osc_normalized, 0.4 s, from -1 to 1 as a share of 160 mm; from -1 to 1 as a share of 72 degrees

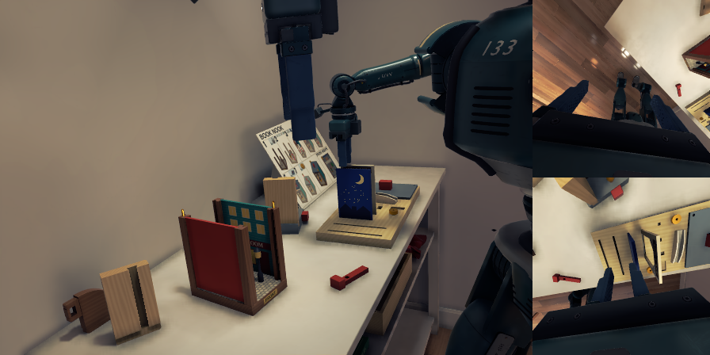R 222 -544 213, 2 0 -100, -49 -87 -1, 28. L 403 205 470, 0 0 -100, 0 -100 0, 110. Base. Camera 437 653 540, 1 -96 -28, -99 2 -11

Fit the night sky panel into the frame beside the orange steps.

[-0.127, -0.103, -0.020, 0.002, 0.003, 0.007, 0.48, 0.000, 0.000, 0.000, 0.000, 0.000, 0.000, -1.00, 0.000, 0.000, 0.000]
